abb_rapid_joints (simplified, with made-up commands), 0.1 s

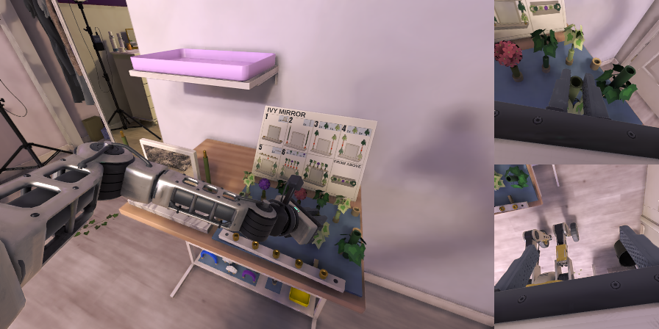R joints 140 56 -109 96 -61 110 -140, 387 -300 413, 0 0 -100, 0 -100 0, 110. L joints 74 32 -106 105 -1 -37 -93, 520 -9 107, 69 -56 -46, -62 -78 1, 18. Torso joints 346. Base. Head 21 35. Camera 122 32 517, 77 29 -57, 36 -93 0
T_ROB_R: MoveAbsJ [139.5,56.3,-108.9,95.8,-60.7,110.2,-139.8], v10, fine, tool0;
T_ROB_R: g_MoveTo 110.0;
T_ROB_L: MoveAbsJ [74.5,32.5,-106.1,105.0,-0.5,-36.6,-93.1], v10, fine, tool0;
T_ROB_L: g_MoveTo 17.6;
Set_torso [346.4];
Set_base [0.0,0.0,0.0];
Set_head [21.0,34.9];

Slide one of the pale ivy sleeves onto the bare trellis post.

T_ROB_L: MoveAbsJ [75.7,32.7,-106.3,105.9,0.7,-37.0,-93.4], v50, fine, tool0;
T_ROB_L: g_MoveTo 15.4;
Set_base [-0.1,0.0,0.0];
Set_head [20.9,34.9];
